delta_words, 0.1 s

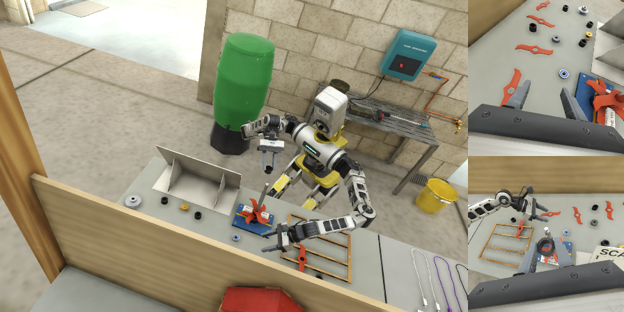R 309 845 898, 5 68 -73, -100 0 -7, 32. L 322 1055 657, -73 68 6, 7 0 100, 60. Base. Camera 1169, 12 66 74, 98 -18 0

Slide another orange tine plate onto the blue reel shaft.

R left 1 up 8 near 36 tipaway 0 close 32 L left 5 down 13 near 29 ccw 10 B500500500
